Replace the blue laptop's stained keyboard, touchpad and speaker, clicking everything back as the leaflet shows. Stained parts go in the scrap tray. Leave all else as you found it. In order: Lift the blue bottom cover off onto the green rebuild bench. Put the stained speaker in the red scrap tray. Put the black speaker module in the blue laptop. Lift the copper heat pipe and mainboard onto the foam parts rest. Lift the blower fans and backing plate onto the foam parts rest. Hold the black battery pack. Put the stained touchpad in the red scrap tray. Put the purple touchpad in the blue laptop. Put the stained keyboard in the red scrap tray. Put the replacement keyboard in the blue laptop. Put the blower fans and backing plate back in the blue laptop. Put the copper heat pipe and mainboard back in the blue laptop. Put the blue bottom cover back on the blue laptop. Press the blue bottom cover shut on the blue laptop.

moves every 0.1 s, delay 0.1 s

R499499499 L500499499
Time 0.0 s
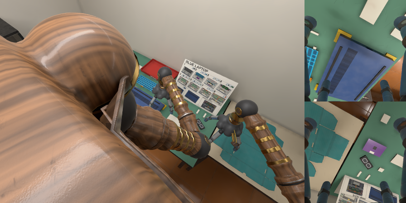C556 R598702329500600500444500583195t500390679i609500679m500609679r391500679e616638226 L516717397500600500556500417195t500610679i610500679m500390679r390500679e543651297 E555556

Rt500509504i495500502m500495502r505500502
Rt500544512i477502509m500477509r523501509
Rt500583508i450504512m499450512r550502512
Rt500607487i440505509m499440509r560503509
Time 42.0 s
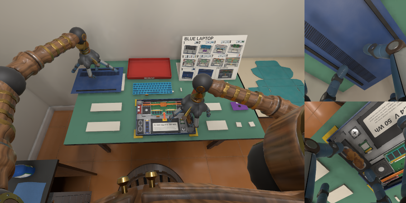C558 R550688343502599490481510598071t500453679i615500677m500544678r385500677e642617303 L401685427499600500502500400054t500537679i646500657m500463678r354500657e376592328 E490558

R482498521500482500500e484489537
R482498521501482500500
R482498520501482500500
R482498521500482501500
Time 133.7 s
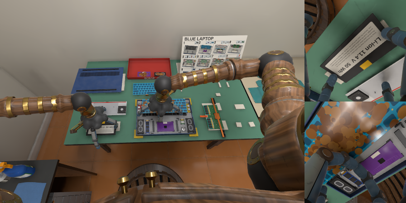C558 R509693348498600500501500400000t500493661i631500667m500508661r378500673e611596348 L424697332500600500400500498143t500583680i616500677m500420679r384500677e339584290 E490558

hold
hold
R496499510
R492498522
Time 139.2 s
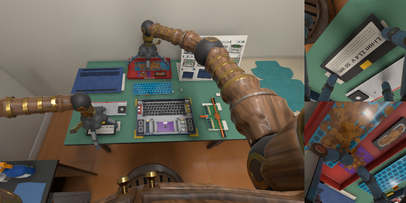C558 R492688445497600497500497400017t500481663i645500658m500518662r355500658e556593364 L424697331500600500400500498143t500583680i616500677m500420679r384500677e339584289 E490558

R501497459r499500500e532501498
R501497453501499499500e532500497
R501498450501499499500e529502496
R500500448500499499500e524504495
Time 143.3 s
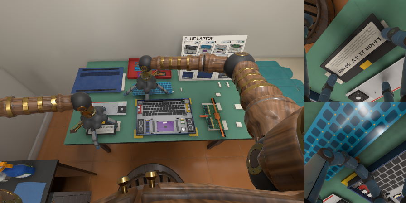C558 R490701390498600498503498400000t500492663i646500657m500510662r355500659e587604357 L424697332500600500400500498143t500583680i616500677m500420679r384500677e339584291 E490558

Rt500504498i499500501m500498498r500500499
Ri498500502m500500499r501500501
R501501499t500505497i497500503r502500501
R501501498
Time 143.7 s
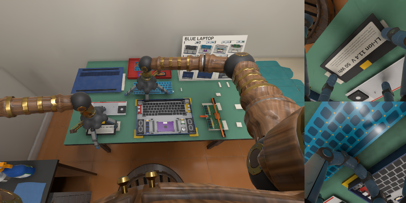C558 R490702390498600499503500400000t500492663i644500659m500508661r358500661e587604356 L424697332500600500400500498143t500583680i616500677m500420679r384500677e339583290 E490558

R501500498
Rt500503498i498500501r503500503
R501499498
R501498498i498500502
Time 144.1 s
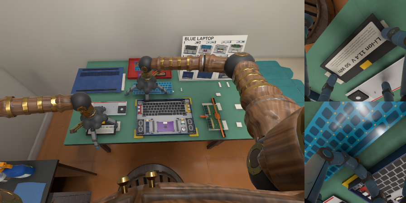C558 R490701390498600500503500400000t500492662i642500661m500508661r358500661e587604356 L424697332500600500400500498143t500583680i616500677m500420679r384500677e339583290 E490558

R501495498i497500502r500500499
R501491498t500503498r498500498
R501481499i499500500m501497498r499500499e503488503
R501473500t500503498m501496497r503500502
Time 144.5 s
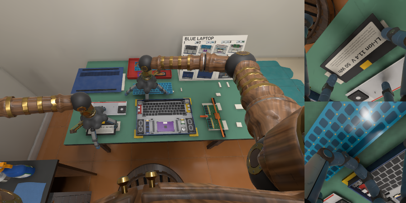C558 R490697389498600500503500400000t500494662i634500667m500509662r359500662e588601357 L424697331500600500400500498143t500583680i616500677m500420679r384500677e339584290 E490558

R501480500i506500495m501495497
Rt500504497i505500496m500494496r504500503
Rt500505496m500493495r503500502
Rr503500502
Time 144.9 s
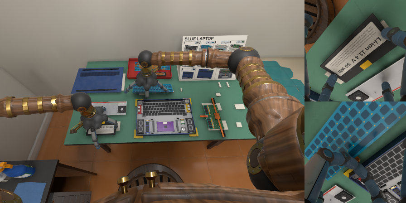C558 R491693389498600500503500400000t500494662i635500667m500509662r364500665e589599357 L424697332500600500400500498143t500583680i616500677m500420679r384500677e339584290 E490558

Rt500506496i506500495m500492494r495500495
Rr495500495
Ri506500495r495500495
Ri506500495
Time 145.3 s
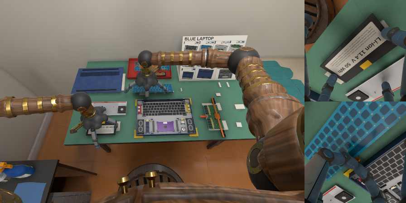C558 R491693389498600500503500400000t500494662i638500665m500509662r361500662e589599357 L424697332500600500400500498143t500583680i616500677m500420679r384500677e339584290 E490558

Ri506500495
Ri506500495
Ri505500495
Ri505500495
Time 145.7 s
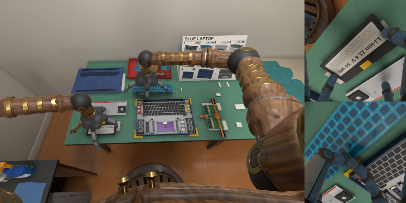C558 R491693389498600500503500400000t500494662i643500660m500509662r360500661e589599357 L424697332500600500400500498143t500583680i616500677m500420679r384500677e339584290 E490558

Ri505500495
Ri506500495
hold
Ri505500495
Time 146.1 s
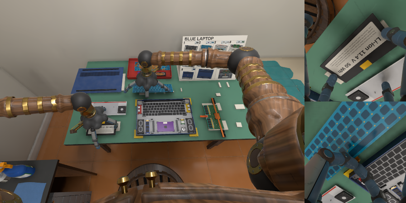C558 R491693389498600500503500400000t500494662i647500657m500509662r360500661e589599357 L424697332500600500400500498143t500583680i616500677m500420679r384500677e339584290 E490558

Ri504500495
R501500499i502500498
R501505499i498500501
R501510500i496500503
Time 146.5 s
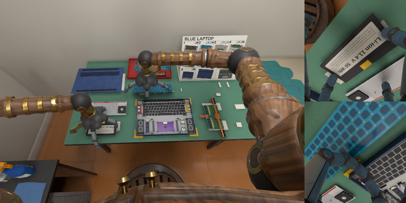C558 R491693389498600500503500400000t500494662i650500653m500509662r360500661e589599357 L424697332500600500400500498143t500583680i616500677m500420679r384500677e339584290 E490558

R501512500
R501511500i495500503
R501509499i495500503
R501506499
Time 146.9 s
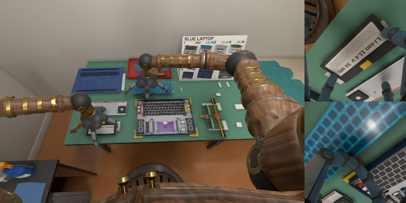C558 R491698390498600500503500400000t500494662i642500659m500509662r360500661e588602357 L424697332500600500400500498143t500583680i616500677m500420679r384500677e339584290 E490558

R501505499
R501504499
R501502499
hold
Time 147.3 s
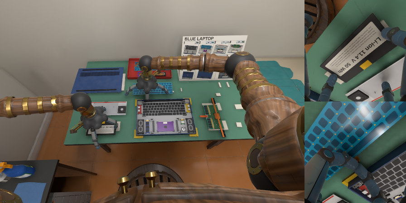C558 R491701390498600500503500400000t500494662i639500661m500509662r360500661e587603356 L424697332500600500400500498143t500583680i616500677m500420679r384500677e339584290 E490558

hold
Rt500495500i503500499m500502501r498500499
Rt500488500m500509501
Rt500487501i502500500m500510501r498500500
Rt500492501i501500500
